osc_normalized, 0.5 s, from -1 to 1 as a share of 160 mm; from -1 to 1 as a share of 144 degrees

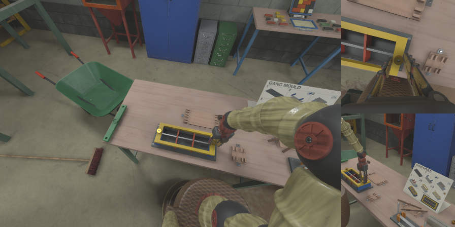R 388 45 94, 0 1 -100, 35 -94 0, 37. Base. Camera 41 213 868, 51 16 -85, 30 -95 0

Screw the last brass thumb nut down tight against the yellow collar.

[-0.002, -0.002, -0.001, 0.000, 0.001, 0.086, 0.44, 0.000, 0.000, 0.000]
